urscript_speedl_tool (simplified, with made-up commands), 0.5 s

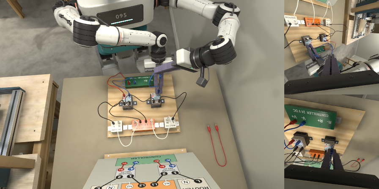R 66 826 384, 4 84 -54, 100 0 7, 10. L 50 619 377, -68 71 20, -73 -65 -18, 2. Base. Camera 930, -2 91 40, 100 2 0

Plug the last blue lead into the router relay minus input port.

right: speedl(in_tool([0.012, 0.001, 0.023, 0.00, 0.02, 0.00]), a=5)
right: rq_move(255)
left: speedl(in_tool([0.000, 0.000, 0.000, 0.00, 0.00, 0.00]), a=5)
left: rq_move(247)
set_base([0.000, 0.000, 0.000])
